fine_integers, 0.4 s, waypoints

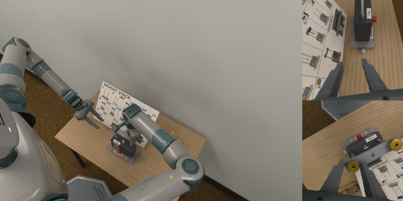R 479 42 1015, 0 0 -100, 20 98 0, 41. L 391 289 863, 35 -50 -79, -82 -57 0, 48. Base. Camera 236 -337 2047, 38 42 -83, 82 -56 9
47940,4232,101537,3114,31259,-12,4149,39139,28937,86251,24093,-12569,8207,4750,0,0,0

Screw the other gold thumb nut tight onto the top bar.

47969,4286,101619,-11364,29318,-37,4148,39103,29018,86338,24093,-12570,8208,4750,13,-64,-4
